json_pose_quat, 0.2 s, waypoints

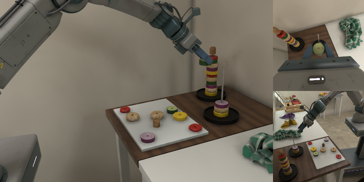R 749 338 237, 71 -1 -71, 0 -100 1, 42. Camera 395 -552 494, 11 93 -36, 99 -14 -6
{"arm": {"position": [0.749, 0.338, 0.237], "rotation": [0.005, 0.924, 0.000, 0.382], "gripper": 0.042}}

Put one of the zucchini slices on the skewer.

{"arm": {"position": [0.765, 0.336, 0.242], "rotation": [0.004, 0.924, 0.000, 0.383], "gripper": 0.040}}
